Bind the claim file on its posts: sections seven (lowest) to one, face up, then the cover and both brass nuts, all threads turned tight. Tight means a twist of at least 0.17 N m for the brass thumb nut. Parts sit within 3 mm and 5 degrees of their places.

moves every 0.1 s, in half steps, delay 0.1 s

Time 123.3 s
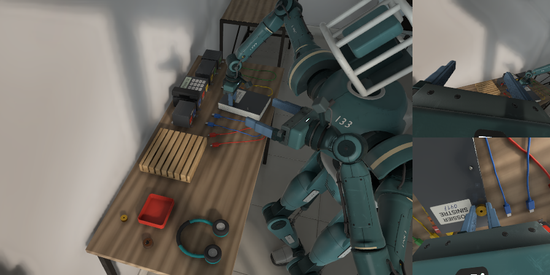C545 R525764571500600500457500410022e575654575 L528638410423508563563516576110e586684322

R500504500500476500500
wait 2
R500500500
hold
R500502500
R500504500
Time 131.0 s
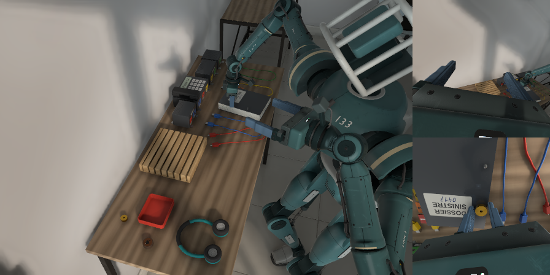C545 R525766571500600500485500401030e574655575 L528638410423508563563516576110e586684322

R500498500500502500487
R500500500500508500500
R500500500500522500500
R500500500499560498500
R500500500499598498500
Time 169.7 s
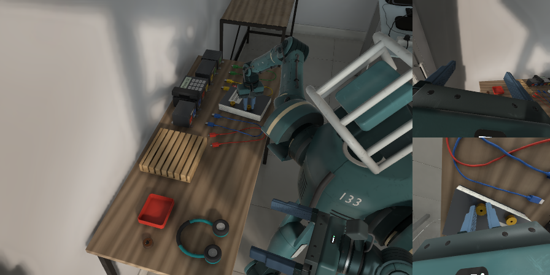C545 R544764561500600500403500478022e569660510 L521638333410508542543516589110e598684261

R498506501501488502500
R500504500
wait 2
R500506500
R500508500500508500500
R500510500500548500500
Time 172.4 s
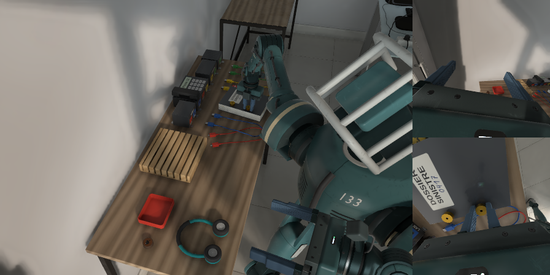C545 R543765561500600500582501442022e549655510 L521638332410507542543516589110e598684261

R502510499497626499500e499508503
R502510499497626499500e503506501
R502510499499624498500e499506503
R502510499499624498500e498504501
R502510499497626499500e498506501
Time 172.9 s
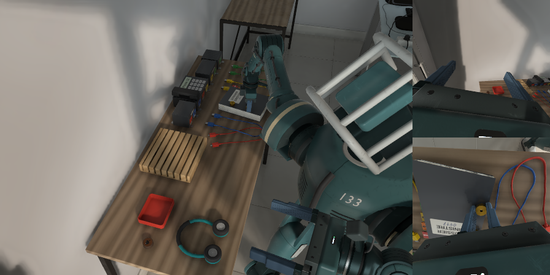C545 R543765561499600501486500401022e549655510 L521638332410507542543516589110e598684261

R502510499497626499500e499508503
R502510499497616499500e499508503
R502510499499576498500e499506503
hold
hold
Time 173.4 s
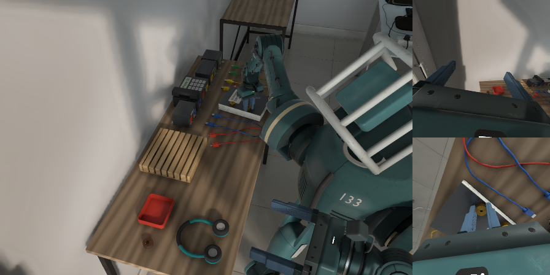C545 R543765561500600501411500455022e549655510 L521638332410508542543516589110e598684261

hold
R502510499498494501510
R502510499498480501508
R501504502500440500500
R501504504502402499500
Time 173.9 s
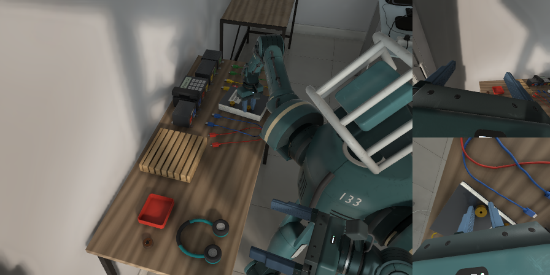C545 R543766561499600500412499452030e550656511 L521638333410508542543516589110e598684261

R499502503501382502500
R496502501501378502500
R496502501501378502500e543512503
R496502501501378502500
R498502501501378502500
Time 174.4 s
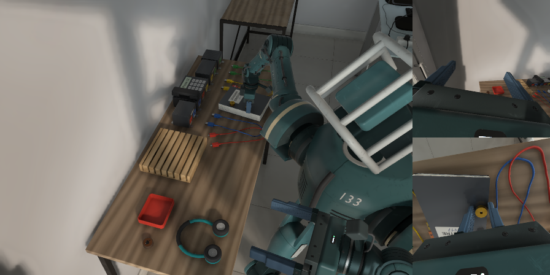C545 R544766561500600500490500400030e558657511 L521638333410508542543516589110e598684261

R498502501500378500500
R497502499501378502500
R497502499501378502500e541518497
R499500498501378502500
R501500504503378501500
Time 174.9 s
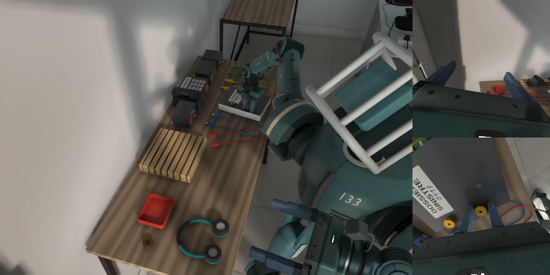C545 R543766561500600500584500445030e567661511 L521638333410508542543516589110e598684261

R501500504503378501500
R500500500500378500500
R500500500500378500500
R500500500500378500500
R501500502501378502500e528526495
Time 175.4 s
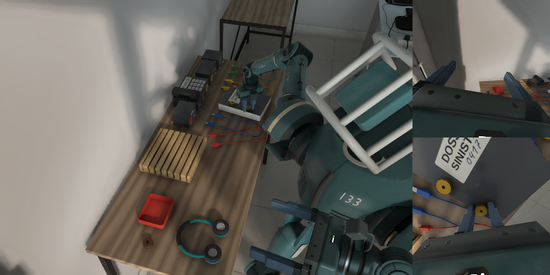C545 R543766561500600500587500549030e574665510 L521638333410508542543516589110e598684261

R501500502501380502500
R500500500503380501500
R497500499502378499500
R500500500500378500500
R500500500500378500500
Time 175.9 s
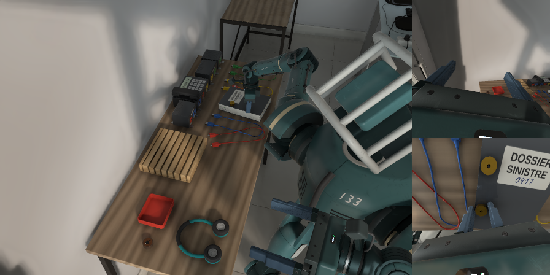C545 R543766561500600500498500600030e579670509 L521638333410508542543516589110e598684261

R501500502501378502500
R500500500501378502500e512520498
R500500500500380500500
R500500500502380499500e502504499
R500500500502378499500
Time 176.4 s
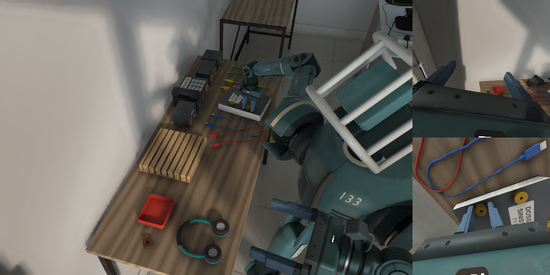C545 R543766561500600500411500545030e582674508 L521638333410508542543516589110e598684261

R500500500500386500500
R500500500500426500500
R500500500500470500500
hold
hold
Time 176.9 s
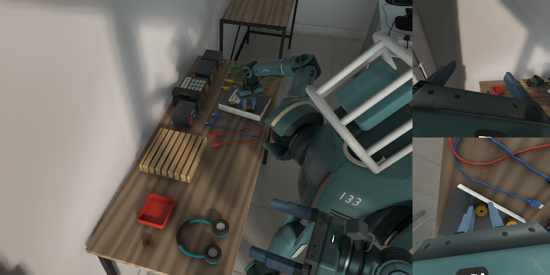C545 R543766561500600500404500471030e583675508 L521638333410508542543516589110e598684261

R500500500500508500487
R500500500500522500500
R500502500500560500500
R500502500500598500500
R500502500498618501500
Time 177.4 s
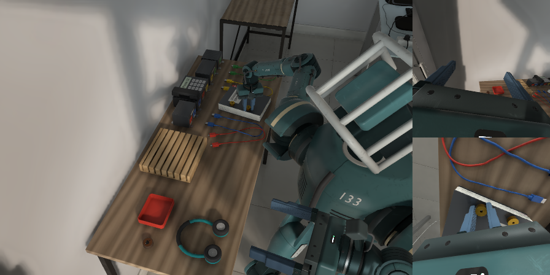C545 R543766561500600500401500490023e582674508 L521638333410508542543516589110e598684261

R500502500498622501500
R500502500499622498500
R500502500499622498500
R500502500499622498500
R502502499498622501500e490486501
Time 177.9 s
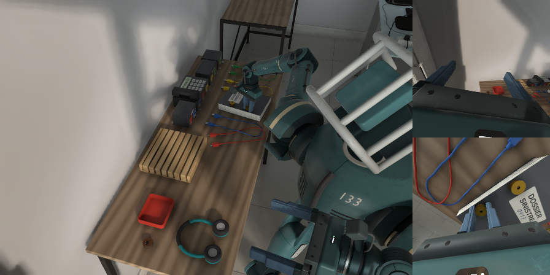C545 R543766561500600500443500582023e578670509 L521638333410508542543516589110e598684261

R502502499498622501500
R502502499497622499500
R502502499499620498500
R500502500499622498500
R500502500499622498500
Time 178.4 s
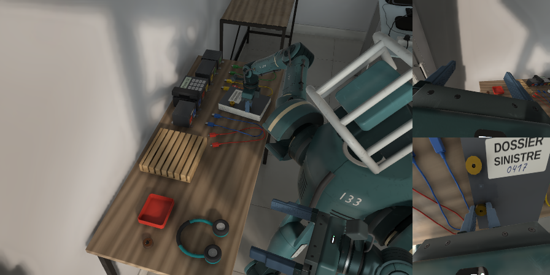C545 R543766561500600500546500589023e574665510 L521638333410508542543516589110e598684261

R500502500499622498500e477484501
R500502500499622498500
R502502499497622499500
R502502499497622499500
R502502499499622498500
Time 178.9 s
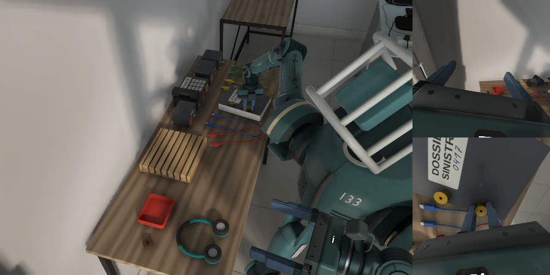C545 R543766561499600500600501500023e567661511 L521638333410508542543516589110e598684261

R502502499499620498500
R502502499499620498500
R504502499497622499500
R504504499497622497500
R504504499497622497500e464498499
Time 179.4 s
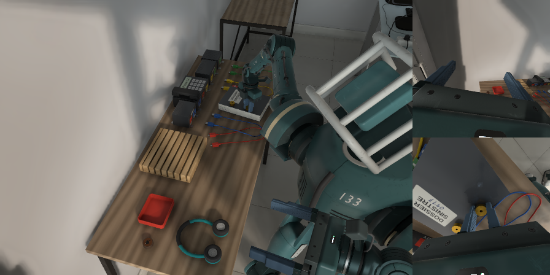C545 R543766561499600501547501412023e557657511 L521638333410508542543516589110e598684261

R504504499497622497500
R504504499497620499500
R506504498497620499500e474500498
R506504498497622499500e489502499
R503504497497614499500e500502500
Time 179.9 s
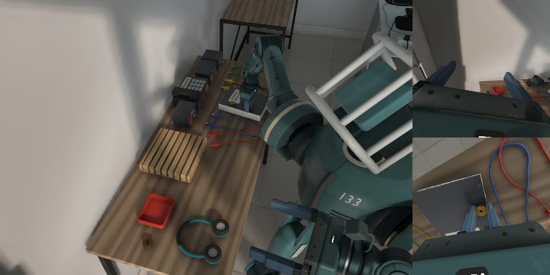C545 R543766561499600501445500417023e549656511 L521638333410508542543516589110e598684261

R503504497497574499500
hold
hold
hold
R501502497497492499510
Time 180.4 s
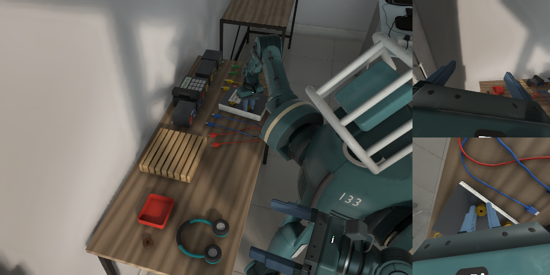C545 R543766561500600501409500458023e548656510 L521638333410508542543516589110e598684261

R501502497499476498507
R501502497500438500500
R503502501501402502500e539504504
R498502501499382503500
R496502501500376500500
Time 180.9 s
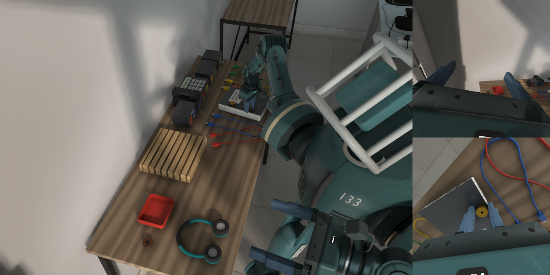C545 R544766561500600500440500420030e552656511 L521638333410508542543516589110e598684261

R496502499500376500500e540510501
R496502499501376502500
R496502499501378502500
R496502499501378502500
R496502499499378503500
